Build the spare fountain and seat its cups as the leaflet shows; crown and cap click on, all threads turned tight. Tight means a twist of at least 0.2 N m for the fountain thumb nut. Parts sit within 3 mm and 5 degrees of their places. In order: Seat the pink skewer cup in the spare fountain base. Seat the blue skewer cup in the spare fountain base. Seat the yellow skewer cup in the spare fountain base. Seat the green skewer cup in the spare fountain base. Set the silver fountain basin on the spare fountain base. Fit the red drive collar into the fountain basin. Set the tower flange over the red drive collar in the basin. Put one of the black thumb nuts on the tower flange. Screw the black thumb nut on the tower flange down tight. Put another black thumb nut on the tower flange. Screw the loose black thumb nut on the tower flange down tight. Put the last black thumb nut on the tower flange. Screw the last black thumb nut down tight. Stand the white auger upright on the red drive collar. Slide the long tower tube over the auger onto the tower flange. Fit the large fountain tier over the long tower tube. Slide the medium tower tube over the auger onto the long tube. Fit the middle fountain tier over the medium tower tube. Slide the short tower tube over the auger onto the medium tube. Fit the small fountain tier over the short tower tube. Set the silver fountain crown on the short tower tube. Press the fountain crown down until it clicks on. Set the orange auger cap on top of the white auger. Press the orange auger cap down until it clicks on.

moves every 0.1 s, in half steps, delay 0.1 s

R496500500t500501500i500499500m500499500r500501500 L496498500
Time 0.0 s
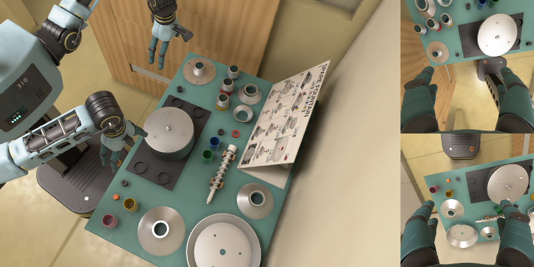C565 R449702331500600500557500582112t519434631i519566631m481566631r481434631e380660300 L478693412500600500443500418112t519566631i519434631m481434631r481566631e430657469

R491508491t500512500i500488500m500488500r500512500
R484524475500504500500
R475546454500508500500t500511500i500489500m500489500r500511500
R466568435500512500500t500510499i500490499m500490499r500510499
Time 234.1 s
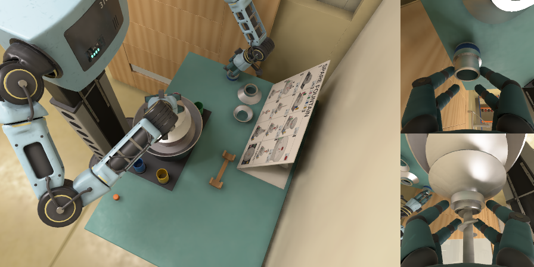C565 R474711374494576564400499491069t519458631i519543631m481523629r481477629e421676287 L537767450459587528443500418038t519527631i519473631m481480630r481520630e514662460

Ri500497500m500513501r500487501 Lt500482495i500526492m500515495r500485495
hold
Ri500497500 Lm500504499r500496499
Rm500502500r500498500 Li500526491
hold
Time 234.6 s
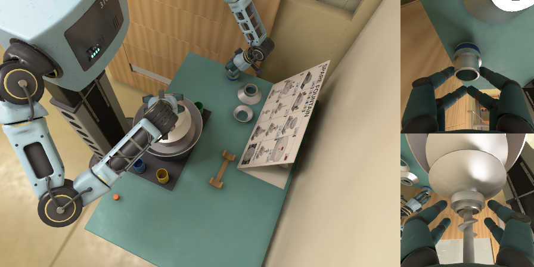C565 R474711374494576564400499491069t519458631i519543631m481541631r481459631e421676287 L537767450459587528443500418037t519526630i519472631m481494626r481507625e514662460

hold
R499490477e494484485 L497474496
R501478450 L497448489
R505464413 L496418466
R506456391497502501500 L493400439500498500500
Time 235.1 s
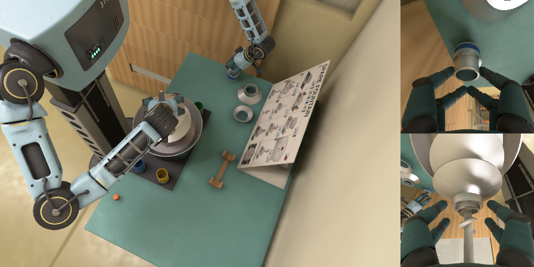C565 R474710370494576564400499491069t519458631i519542631m481542631r481458631e420674286 L537762449459587528443500418037t519526630i519472631m481494626r481507625e515660462

R510466389492512507500 L491392414
R510482400482522515500 L490394400499496502500
R509498418477530521500 L489400393499496502500e518454469
R510506432472534521500 L489404388499494502500
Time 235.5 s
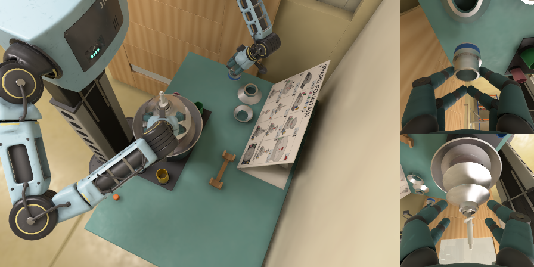C565 R476705352495580560400495499069t519458631i519542631m481542631r481458631e414667280 L536746435459587527444500417037t519526630i519472631m481494626r481507625e517650464

R509512443472536521500 L489408386501494503500
R508516445470538520500 L486410386502494501500
R509518448471540518500 L481410386
R509520448472540517500 L476408388500494500500
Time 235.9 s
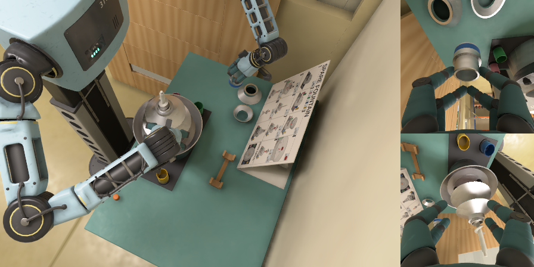C565 R478707342496588548404484521069t519458631i519542631m481542631r481458631e414663278 L535731417458587526447500415037t519526630i519472631m481494626r481507625e520644458

R508520449472540517500 L466406394
R508522449472540514500 L456406399499494502500
R510522450473540512500 L445404407
R510522450472542509500e505498498 L433402414499494502500e501458462
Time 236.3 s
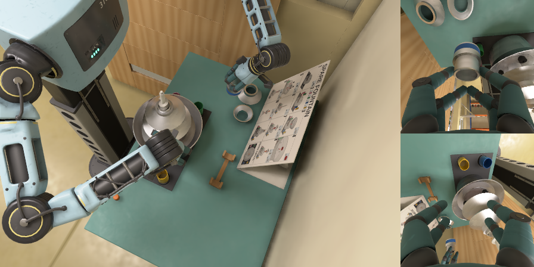C565 R480711333497594535413481545069t519458631i519542631m481542631r481458631e414662277 L529715399457587525449500414037t519526630i519472631m481494626r481507625e521638450

R510522450472542509500e507498499 L423402425e500454468
R510522450473542508500e509498500 L415402431500494500500
R509524452472542505500 L406404443
R509526452472544505500 L398406452499494502500
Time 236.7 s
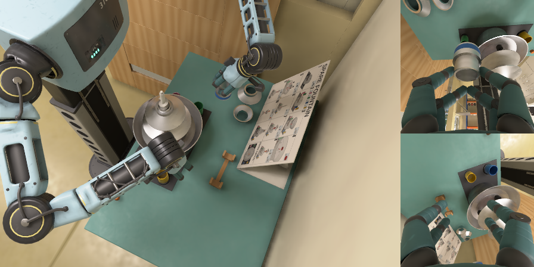C565 R482715324499598521427485567069t519458631i519542631m481542631r481458631e415661277 L517700386457587524452500412037t519526630i519472631m481494626r481507625e521631445

R510526450473544503500 L393410463499494502500
R511526449474542501500 L389412470499494502500
R509524455479534500500 L385414472501494503500
R507520463484524500500 L381416475e489456478
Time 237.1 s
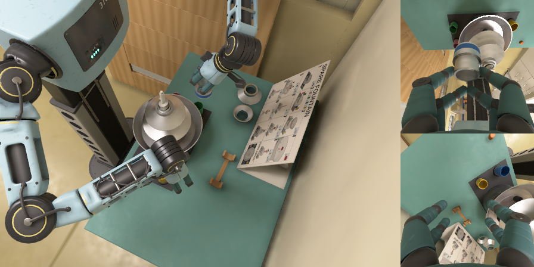C565 R484719315500600506446495584069t519458631i519542631m481542631r481458631e416662277 L500685379457587522454500411037t519526630i519472631m481494626r481507625e521624443

R505512475491514500500 L377422474501496503500
R501506487 L377434474499496502500
L390476479499496502500
R497500501498500499500 L409520483
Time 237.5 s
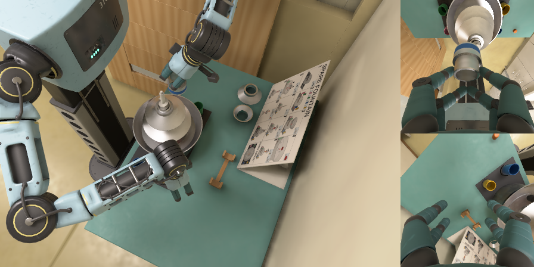C565 R485722311500600501454499589069t519458631i519542631m481542631r481458631e416662278 L480673374456587522456500410037t519526630i519472631m481494626r481507625e519617438

L441548490
L471556495499498502500
L489546499
L496530503
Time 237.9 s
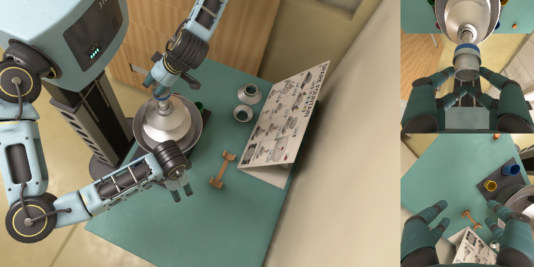C565 R485722311500600500453500589069t519458631i519542631m481542631r481458631e416662278 L471679372455587522457500410037t519526630i519472631m481494626r481507625e518618433

L498514503
hold
hold
hold
